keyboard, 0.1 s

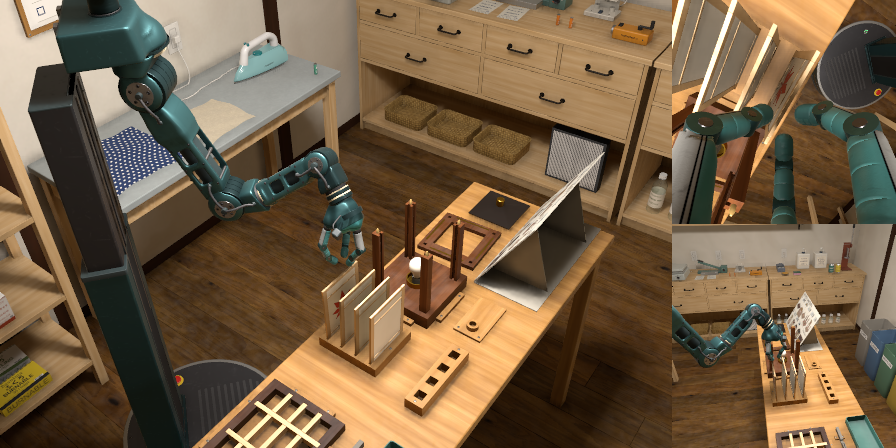R -41 1153 1276, -7 99 -15, -77 5 64, 24, tips 0 -20 152, 18 10 151, -18 10 151. Base. Camera 1407, -3 63 77, 100 5 0

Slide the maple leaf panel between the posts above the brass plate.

> a1 f5 s1 j1 x9 thumb 0 -2 0 index 1 1 1 middle -1 1 1
